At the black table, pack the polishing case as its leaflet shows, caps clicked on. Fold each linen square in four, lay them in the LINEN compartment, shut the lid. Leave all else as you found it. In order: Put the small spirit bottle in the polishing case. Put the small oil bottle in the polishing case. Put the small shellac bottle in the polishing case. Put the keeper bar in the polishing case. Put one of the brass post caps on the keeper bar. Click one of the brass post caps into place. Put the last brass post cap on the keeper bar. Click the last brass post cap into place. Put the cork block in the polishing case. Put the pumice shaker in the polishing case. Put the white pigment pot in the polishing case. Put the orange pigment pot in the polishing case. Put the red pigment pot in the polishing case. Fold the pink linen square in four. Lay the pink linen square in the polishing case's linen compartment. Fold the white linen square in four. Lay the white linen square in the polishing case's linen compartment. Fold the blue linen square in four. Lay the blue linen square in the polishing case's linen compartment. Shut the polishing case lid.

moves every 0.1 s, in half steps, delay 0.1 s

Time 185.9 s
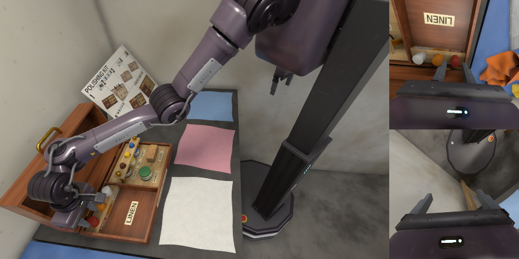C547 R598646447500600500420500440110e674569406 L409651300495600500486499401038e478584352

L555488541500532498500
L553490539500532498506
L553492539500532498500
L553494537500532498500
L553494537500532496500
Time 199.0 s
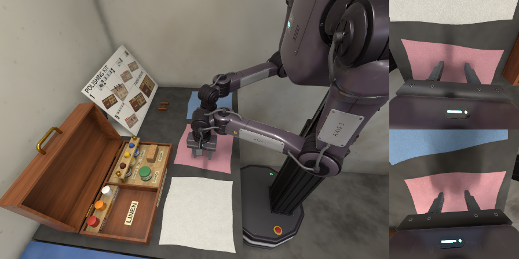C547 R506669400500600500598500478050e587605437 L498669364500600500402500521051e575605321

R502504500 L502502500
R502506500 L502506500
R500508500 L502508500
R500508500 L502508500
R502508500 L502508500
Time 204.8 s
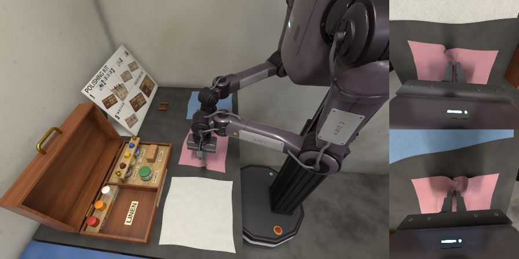C547 R506671400500600500598500478009e586605438 L498671364500600500402500522007e575605322

R504504502 L502504498
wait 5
R504506502
hold
R504504502
hold
hold
hold
hold
R504506502
hold
R504504502
hold
hold
hold
hold
R504506502
hold
R504504502
hold
hold
hold
hold
R504506502
hold
R504504502
hold
hold
hold
hold
R504506502
hold
R504504502
hold
hold
hold
hold
R504506502
hold
hold
R504504502
hold
hold
hold
hold
R504506502
hold
R504504502
hold
hold
R504494502 L504496498
R504484502 L504484498
R502472502 L500470498
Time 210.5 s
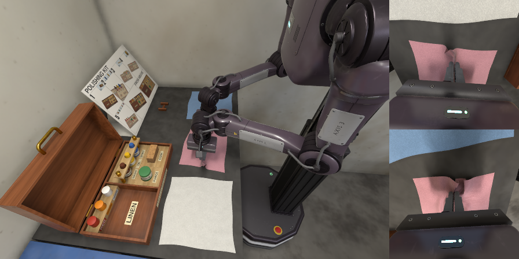C547 R506670399500600500598500479002e587605437 L498671365500600501402500522002e575605322

R500462502 L498462498
R494458504 L494458500
R488456506 L486456502
R484458504 L482456502
R482460506 L480458502
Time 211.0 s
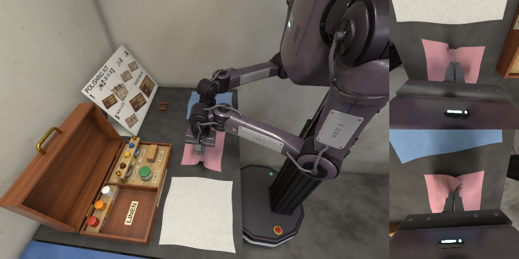C547 R504660400500600499598500478002e587605433 L496660365500600501402500522002e571605318

R482460506 L480458502
R482460504 L482458502
R482460504 L482458500
R484462506 L482460500
R484464506 L484464502
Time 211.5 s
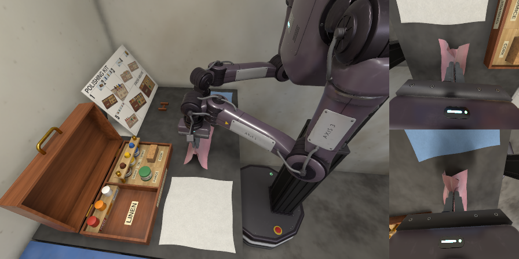C547 R498649401500600499598500478002e583605428 L490649366500600501402500522002e564605318

R486468504 L484468502
R490476504 L488476500
R496484504 L494482500
R500492502 L498490500
hold
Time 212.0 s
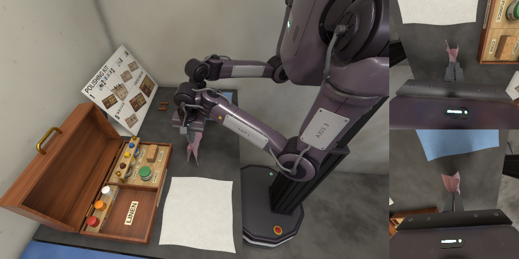C547 R495643402500600499598500478002e580605425 L487643367500600501402500522002e560605319

hold
R502500502
hold
hold
hold
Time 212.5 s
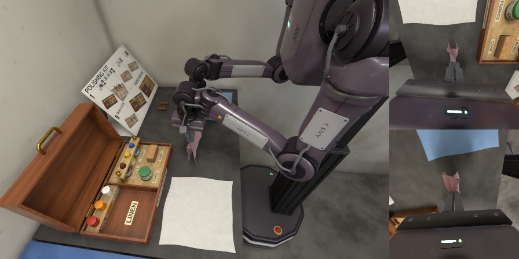C547 R495642402500600500598500478002e580605425 L487643367500600501402500522002e560605319

hold
hold
hold
hold
hold
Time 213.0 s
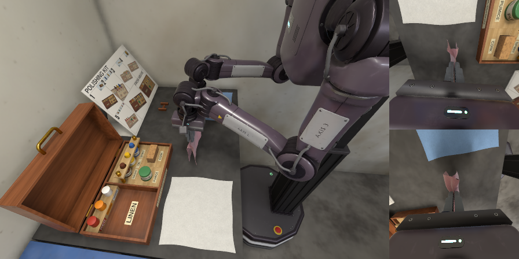C547 R495642402500600500598500478002e580605425 L487643367500600501402500522002e560605319

hold
hold
hold
hold
hold
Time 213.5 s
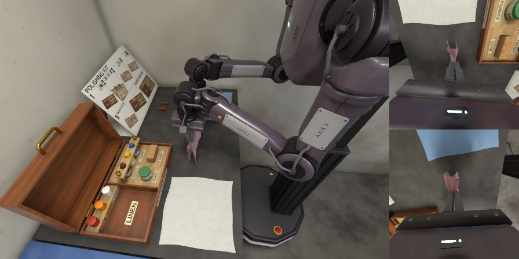C547 R495642402500600500598500478002e580605425 L487643367500600501402500522002e560605319

hold
hold
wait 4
R506506500 L506504498
R512512500500500502500 L512512496500500502500
R520520498502500504500 L520518494500500504500
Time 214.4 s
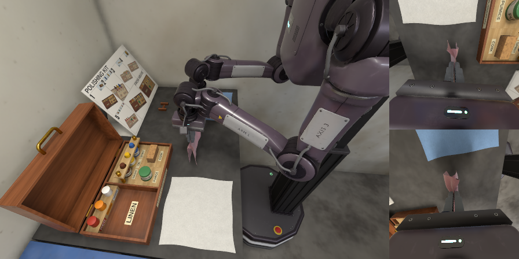C547 R496643402500600499598500478002e580605425 L488644367500600501402500522002e560605319

R526524496502500506500 L524522494500500506500
R530524495502500506500 L528522493500500508500
R530522495502500508500 L530522493500500508500
R532522495502500508500 L530520491502500508500
R532520495502500508500 L530518491502500510500
